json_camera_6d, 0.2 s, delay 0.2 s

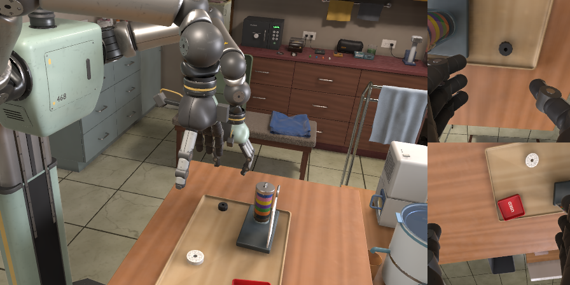R -35 40 766, -6 89 44, 35 -40 85, 126, tips 0 -75 145, 23 74 147, 0 74 147, -23 74 147. L 54 68 1183, -5 90 44, -97 -15 20, 69, tips 0 44 145, 23 -43 147, 0 -43 147, -23 -43 147. Base. Camera 760, 6 -90 -44
{"right": {"position": [-0.035, 0.040, 0.766], "rotation": [-0.936, -0.205, 0.286, 0.347, -0.396, 0.850], "gripper": 0.126, "thumb": [0.000, -0.075, 0.145], "index": [0.023, 0.074, 0.147], "middle": [0.000, 0.074, 0.147], "ring": [-0.023, 0.074, 0.147]}, "left": {"position": [0.054, 0.068, 1.183], "rotation": [-0.247, 0.413, -0.877, -0.968, -0.154, 0.200], "gripper": 0.069, "thumb": [0.000, 0.044, 0.145], "index": [0.023, -0.043, 0.147], "middle": [0.000, -0.043, 0.147], "ring": [-0.023, -0.043, 0.147]}, "base": [0.000, 0.000, 0.000]}

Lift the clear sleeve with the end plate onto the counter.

{"right": {"position": [-0.034, 0.040, 0.765], "rotation": [-0.936, -0.204, 0.287, 0.347, -0.397, 0.850], "gripper": 0.126, "thumb": [0.000, -0.075, 0.145], "index": [0.023, 0.074, 0.147], "middle": [0.000, 0.074, 0.147], "ring": [-0.023, 0.074, 0.147]}, "left": {"position": [0.126, 0.068, 1.135], "rotation": [-0.183, 0.426, -0.886, -0.981, -0.133, 0.139], "gripper": 0.070, "thumb": [0.000, 0.044, 0.145], "index": [0.023, -0.043, 0.147], "middle": [0.000, -0.043, 0.147], "ring": [-0.023, -0.042, 0.147]}, "base": [0.000, 0.000, 0.000]}
